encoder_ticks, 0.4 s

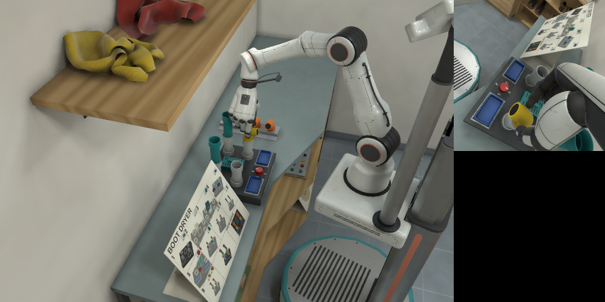R joints 7 24 98 0 82 -146, 567 -2 214, 6 -23 -97, -25 94 -23, 23, tips 21 36 176, 22 98 178, 9 63 95, -14 59 83, -31 57 76. Torso joints 584. Base. Camera -90 1134 1283, 42 -61 -67, -83 -55 -2
2124,2318,3161,2046,2981,391,23,21,36,176,22,98,178,9,63,95,-14,59,83,-31,57,76,584,0,0,2048

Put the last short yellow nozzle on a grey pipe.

2145,2280,3112,2026,3045,473,28,21,33,176,22,100,178,9,63,101,-14,58,92,-30,56,82,584,0,0,2048
